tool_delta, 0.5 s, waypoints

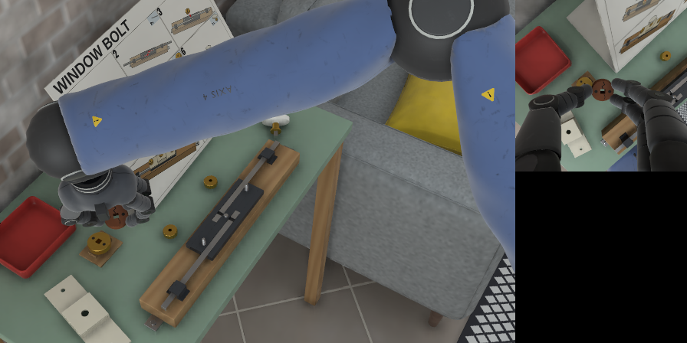R -236 893 642, -3 95 31, 97 -5 25, 30, tips 0 -26 176, 15 26 177, -15 27 177. Base. Camera 992, 0 77 64, 100 0 0

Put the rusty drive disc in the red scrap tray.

R539371507531531439485t500512496i500492498m500492498 B500500500
